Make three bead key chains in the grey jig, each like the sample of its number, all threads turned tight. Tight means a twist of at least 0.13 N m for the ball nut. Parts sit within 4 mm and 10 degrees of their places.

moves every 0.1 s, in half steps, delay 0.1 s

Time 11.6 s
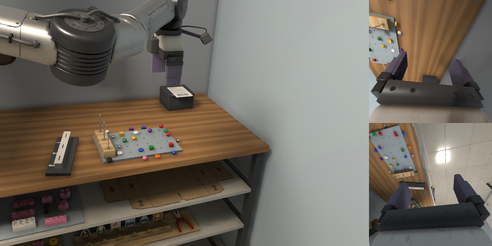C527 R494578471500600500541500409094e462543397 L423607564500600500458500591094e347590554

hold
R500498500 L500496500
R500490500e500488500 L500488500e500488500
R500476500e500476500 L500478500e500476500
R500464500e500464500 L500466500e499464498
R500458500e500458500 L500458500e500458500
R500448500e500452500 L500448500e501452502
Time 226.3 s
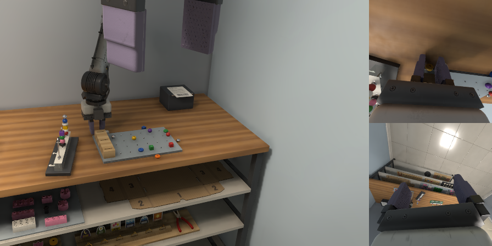C527 R500528338500600500438500421094e419493332 L434656534500600500591500541024e445536570

hold
hold
L502500500
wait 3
L500500500500500498476
hold
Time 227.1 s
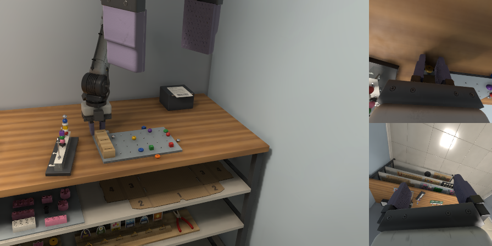C527 R500528338500600500438500421094e419493332 L434656534500600500591500541024e445537569

L498500500500500500500
L500500500
hold
hold
hold
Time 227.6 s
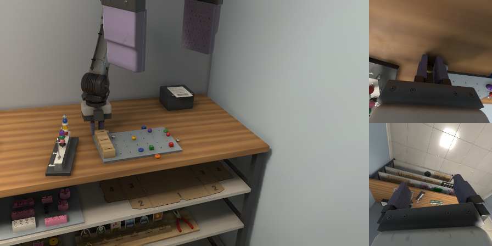C527 R500528338500600500438500421094e419493332 L434656534500600500591500541017e445537569

hold
L500482500
L500452500
L500428498504498502500
L495422490513494507500
L490436479523492510500
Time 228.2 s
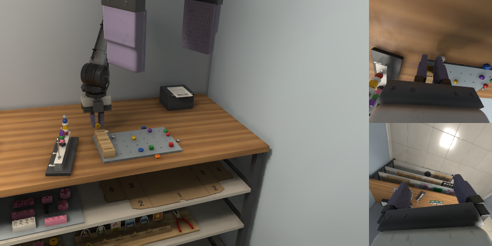C527 R500528338500600500438500421094e419493332 L434644533498600504590500543017e449530575

L486460471529490514500
L484480469531488518500e516532473
L484488469532488520500
L486490469532488520500
L484488469532488520500
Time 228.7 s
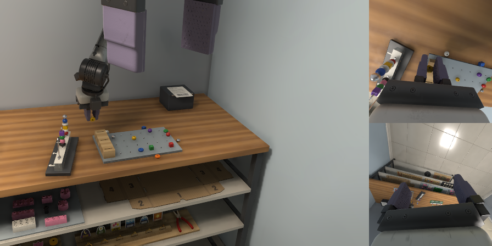C527 R500528338500600500438500421094e419493332 L430637526483594529586500552017e452536569

L484488469532488520500
L486488469530488522500
L485486467530488522500
L485486467530488522500
L485486467530488522500
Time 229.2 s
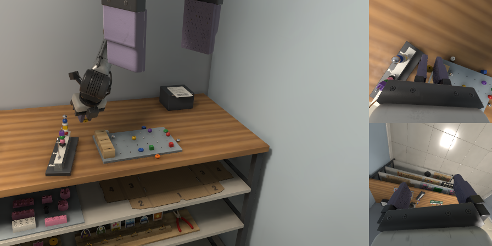C527 R500528338500600500438500421094e419493332 L426634518462578550580500561017e450547558

L485486467528488524500
L485484467528488524500
L485484467528488524500
L485486465526488524500e498530450
L485486465526488526500e510526449
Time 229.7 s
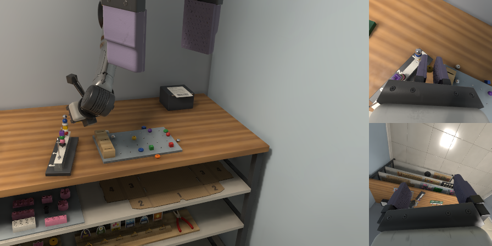C527 R500528338500600500438500421094e419493332 L422630509442553561572500569017e448555546

L485484465526488526500e518524448
L487482465524488526500e518522450
L485482463524488526500e516520451
L487484463524486528500e516518449
L487484463522488528500e514516451
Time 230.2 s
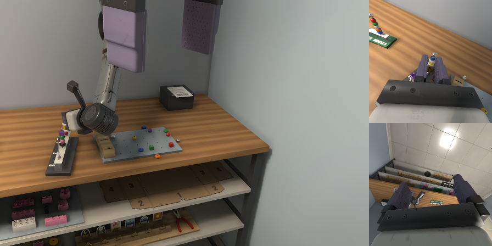C527 R500528338500600500438500421094e419493332 L418625500425523562564500577017e453561532

L489484467520488527500e513512455
L490490473518490521500e511510459
L492498481513492515500e507508465
L495502488507496510500e504506476
L500502494
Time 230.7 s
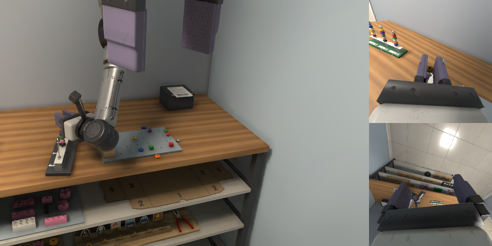C527 R500528338500600500438500421094e419493332 L416623493419502558558500581017e455563523

hold
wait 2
L498502500
L500506500
L500508500e511502491
L500510500e517500489
